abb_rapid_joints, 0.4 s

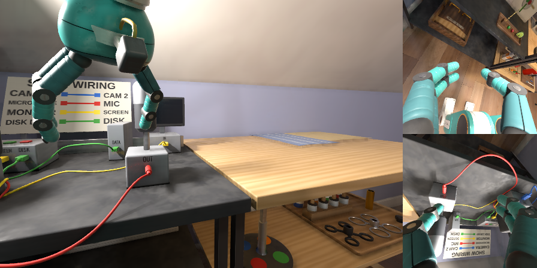R joints 148 52 -99 129 76 -65 5, 458 4 919, 50 18 -84, -34 94 0, 100, tips 0 -59 145, 12 58 147, -12 58 147. L joints -24 27 -16 127 -6 -25 147, 237 236 547, 68 -18 -72, 23 -87 44, 40, tips 0 29 145, 12 -28 146, -12 -28 146. Torso joints 352. Base. Camera 177 -32 934, 93 -35 -12, -35 -94 0
T_ROB_R: MoveAbsJ [148.0,52.3,-99.3,129.4,76.0,-64.9,4.8], vmax, fine, tool0;
T_ROB_R: g_MoveTo 99.9;
T_ROB_R: Set_thumb [0.0,-59.1,145.2];
T_ROB_R: Set_index [11.5,57.8,146.9];
T_ROB_R: Set_middle [-11.5,58.0,147.1];
T_ROB_L: MoveAbsJ [-24.0,27.1,-15.7,127.2,-5.8,-24.7,146.7], vmax, fine, tool0;
T_ROB_L: g_MoveTo 40.1;
T_ROB_L: Set_thumb [0.0,29.3,145.4];
T_ROB_L: Set_index [11.5,-27.7,146.3];
T_ROB_L: Set_middle [-11.5,-28.0,146.5];
Set_torso [351.6];
Set_base [0.0,0.0,0.0];

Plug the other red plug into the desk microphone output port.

Stop;
